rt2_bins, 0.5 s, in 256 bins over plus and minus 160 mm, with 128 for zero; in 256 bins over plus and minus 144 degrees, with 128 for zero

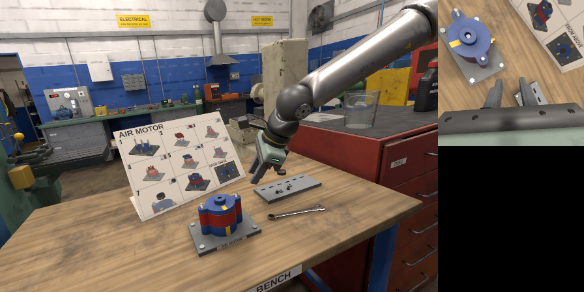R 477 -389 127, 33 -37 -87, -19 -93 32, 29. Base. Camera 623 102 377, -11 -95 -29, -98 15 -11

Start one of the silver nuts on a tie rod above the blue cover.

0 68 91 112 139 143 158 194 128 128 128
